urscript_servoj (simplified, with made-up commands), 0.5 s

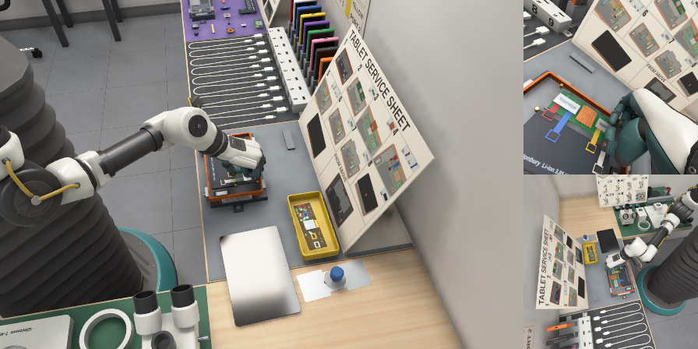R joints -9 18 91 -12 -53 52, 387 -404 793, 4 -2 -100, 78 -63 4, 0, tips 17 34 106, 19 55 108, 6 43 74, -9 40 66, -21 39 60. Torso joints 449. Base. Camera -60 -851 1541, 48 43 -77, 65 -76 -2
servoj([-0.1615, 0.3108, 1.5928, -0.2134, -0.9308, 0.9009])
rq_move(255)
set_thumb([0.017, 0.034, 0.106])
set_index([0.019, 0.055, 0.108])
set_middle([0.006, 0.043, 0.074])
set_ring([-0.009, 0.040, 0.066])
set_little([-0.021, 0.039, 0.060])
set_torso([0.449])
set_base([0.000, 0.000, 0.0000])

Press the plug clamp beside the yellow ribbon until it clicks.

servoj([-0.1597, 0.3073, 1.5805, -0.2182, -0.9208, 0.9034])
rq_move(254)
set_thumb([0.017, 0.041, 0.106])
set_index([0.019, 0.051, 0.108])
